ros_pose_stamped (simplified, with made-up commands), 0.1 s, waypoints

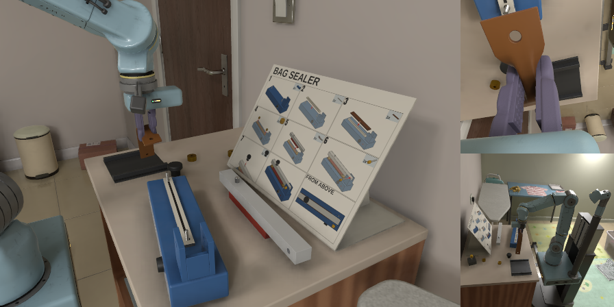R 366 -34 158, -1 1 -100, -100 6 1, 11. Base. Camera 211 -688 398, 43 81 -40, 88 -48 -2
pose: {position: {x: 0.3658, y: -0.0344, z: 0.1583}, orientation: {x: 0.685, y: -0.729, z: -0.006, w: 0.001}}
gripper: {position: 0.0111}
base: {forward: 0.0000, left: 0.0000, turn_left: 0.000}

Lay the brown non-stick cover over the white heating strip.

pose: {position: {x: 0.3845, y: -0.0849, z: 0.1771}, orientation: {x: 0.644, y: -0.765, z: -0.005, w: 0.004}}
gripper: {position: 0.0073}
